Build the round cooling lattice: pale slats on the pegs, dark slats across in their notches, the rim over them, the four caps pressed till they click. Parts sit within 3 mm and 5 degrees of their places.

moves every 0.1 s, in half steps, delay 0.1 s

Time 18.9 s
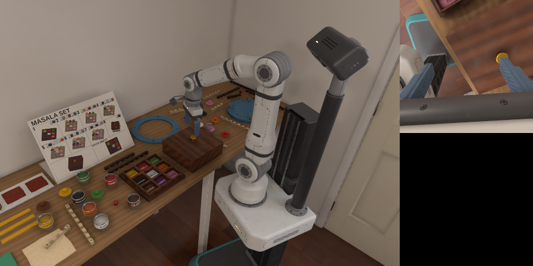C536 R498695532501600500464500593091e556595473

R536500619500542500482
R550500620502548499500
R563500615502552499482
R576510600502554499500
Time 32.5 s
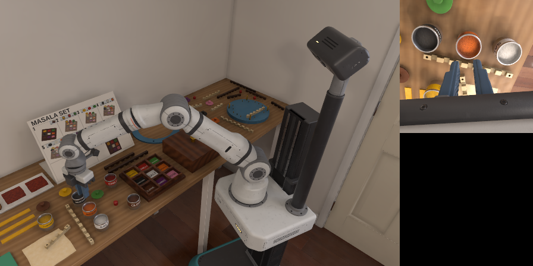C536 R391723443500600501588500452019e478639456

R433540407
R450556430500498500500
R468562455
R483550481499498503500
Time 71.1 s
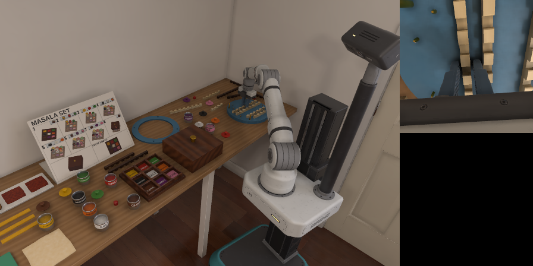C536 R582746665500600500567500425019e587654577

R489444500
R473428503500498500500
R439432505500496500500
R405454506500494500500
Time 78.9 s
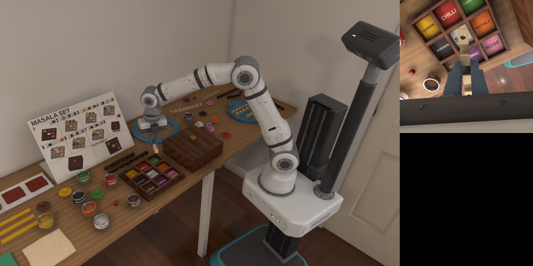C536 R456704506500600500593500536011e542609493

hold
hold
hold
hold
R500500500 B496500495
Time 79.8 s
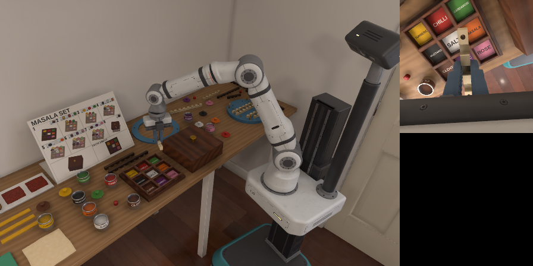C536 R463703516500600500594500533011e549609499

R501500502500502500500 B456501434
B451501423
R502498504 B446501413
B443503403
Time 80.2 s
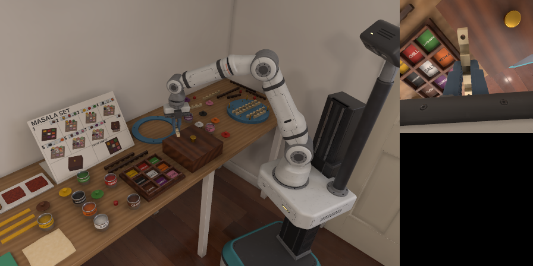C536 R485704543500600500598500520011e568609516

B442503396
B443504392
R498502501 B444505388
B446507390
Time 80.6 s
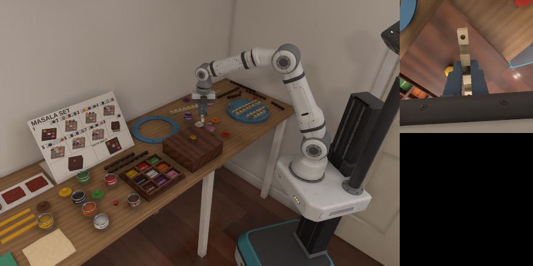C536 R518704577500600500600500501011e594609534

B451506397
B457506404
R496504502 B461509419
R501496493 B467508437
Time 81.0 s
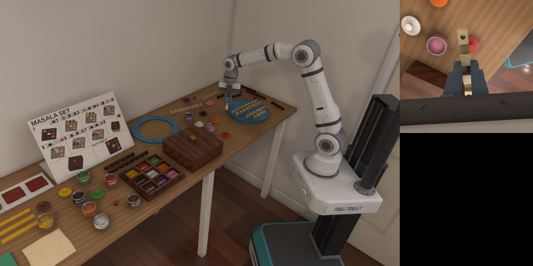C536 R552704605500600499598500482011e618609549

R499498494 B477506453
B486507469
R494502496
hold
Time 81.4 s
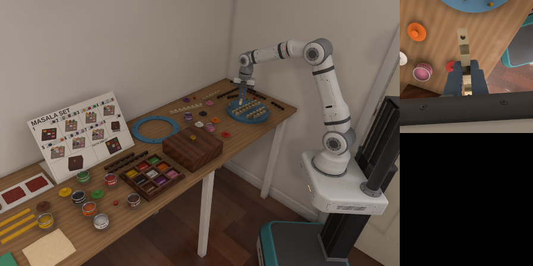C536 R566703614500600500597500474011e627609553

R496500500
hold
hold
R500500500500498500500
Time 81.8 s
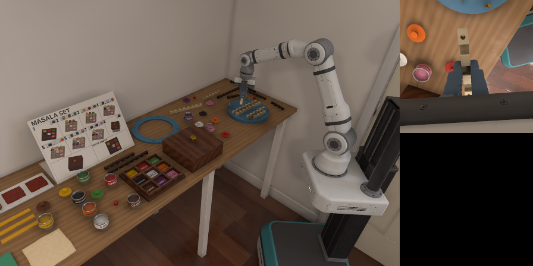C536 R566703615500600500596500473011e628609553

hold
hold
R502498499
hold
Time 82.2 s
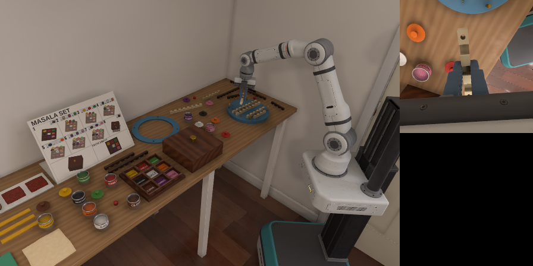C536 R566704615500600500597500474011e628609553

B500500500
B502500497
B509500491
B517500480
R496502502 B524499466
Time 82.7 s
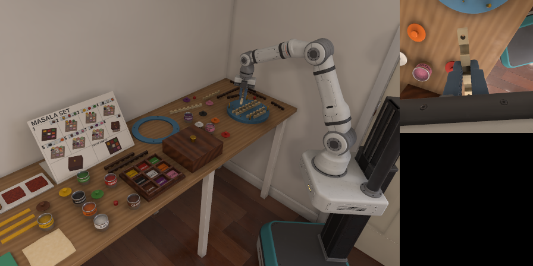C536 R564703615500600500597500474011e624609553

B530498451
B537497437
R501502502 B543495427
B547494418
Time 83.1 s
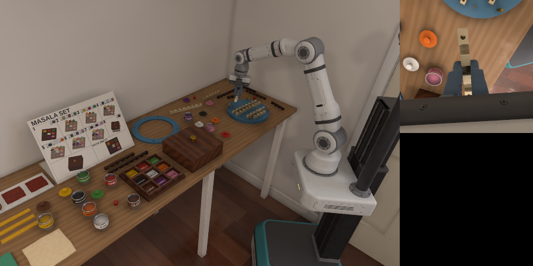C536 R558703624500600500595500467011e614609559

R501500502 B551492413
B553490412
B554488413
R501500502 B553487419
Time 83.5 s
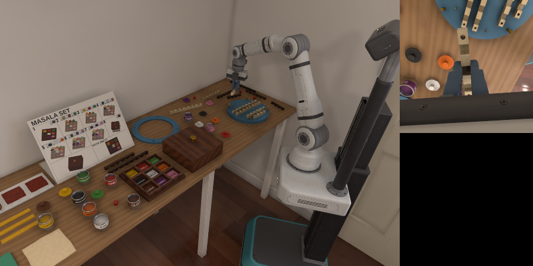C536 R559704645500600500587500451011e602609571

B550486428
B546484440
R498502501 B540483453
B534482463
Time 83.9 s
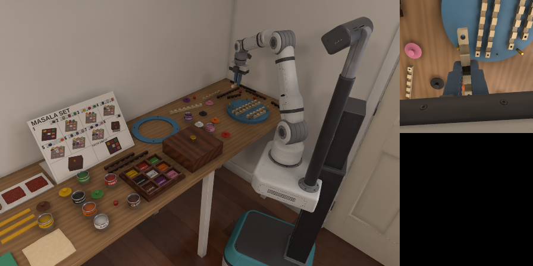C536 R565704665500600500576500434011e592609584

R499498498 B527480475
B519479485
R499500498 B511478495
hold
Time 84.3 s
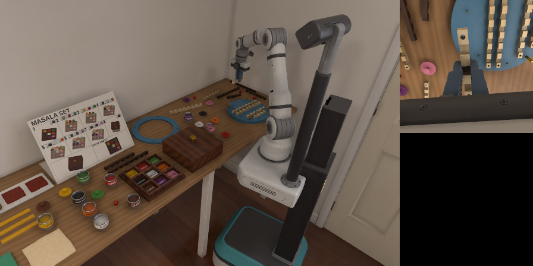C536 R568704675500600500569500428011e588609590

hold
hold
hold
hold
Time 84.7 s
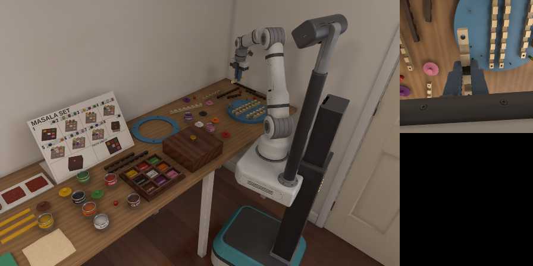C536 R566704675500600500569500428011e587609591

hold
hold
hold
hold
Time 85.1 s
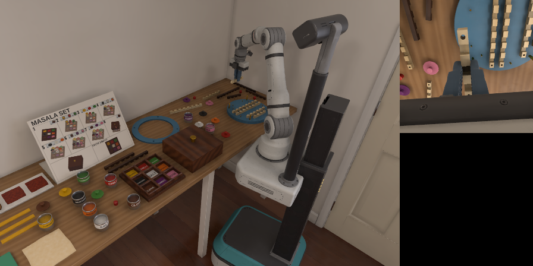C536 R566704675500600500570500428011e587609590

R510506502 B500500500
R520516502
R524546505500502500500
R528570505500504500500
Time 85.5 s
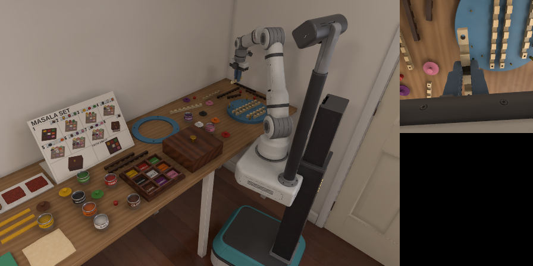C536 R566706676500600500570500429011e587610592

R526594504500506500500
R513602505
R507592501500504500500
R504572500
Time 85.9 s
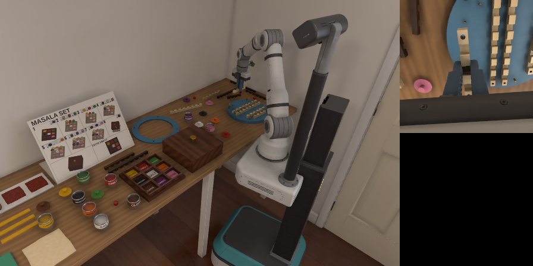C536 R571726676500600499568499427011e587616600

R502550499502502499500
R500530500
R500514500
hold
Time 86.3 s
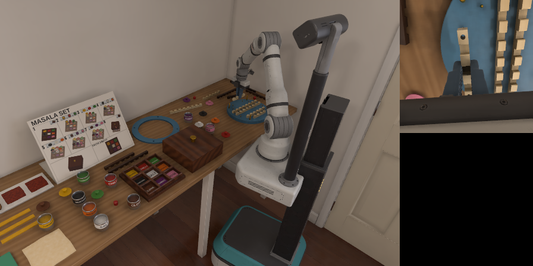C536 R572735676500600500567500426011e587618603

hold
hold
R500510500
R500524500
R501532502
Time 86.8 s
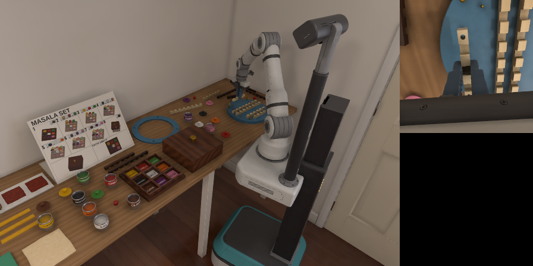C536 R572737676500600500567500426011e586619605

R501530502
R500526500
R500520500
R500518500
